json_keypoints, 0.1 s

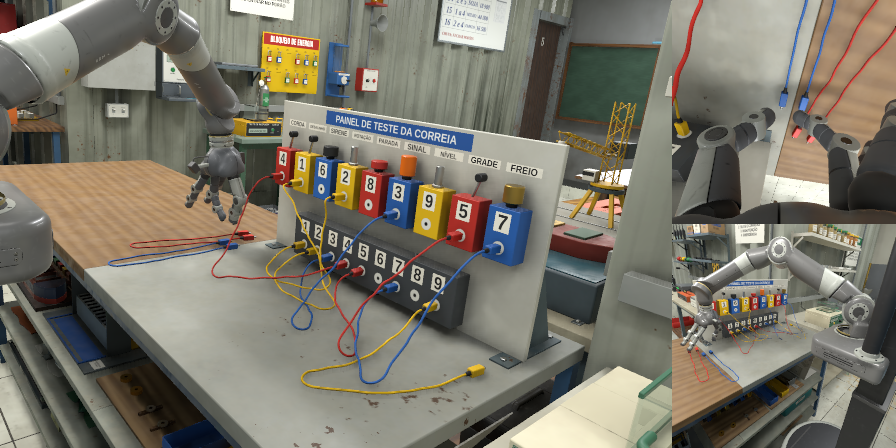R 677 358 97, 10 -4 -99, -14 99 -5, 23, tips 0 -24 176, 30 125 157, 0 22 178, -30 124 157. Base. Camera -18 -828 467, 65 71 -27, 75 -65 9
{"arm": {"points": [664.4, 362.3, 216.2, 679.5, 336.7, 98.0, 673.7, 379.1, 95.9], "thumb": [0.0, -23.9, 175.7], "index": [30.3, 124.6, 157.0], "middle": [0.0, 22.3, 178.3], "ring": [-30.3, 124.2, 157.5]}, "base": [0.0, 0.0, 0.000]}

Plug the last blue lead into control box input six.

{"arm": {"points": [666.6, 360.9, 183.7, 681.9, 335.7, 65.5, 676.3, 377.6, 63.4], "thumb": [0.0, -23.7, 175.7], "index": [30.3, 124.6, 156.9], "middle": [0.0, 21.7, 177.8], "ring": [-30.3, 123.9, 157.8]}, "base": [0.1, 0.0, 0.000]}
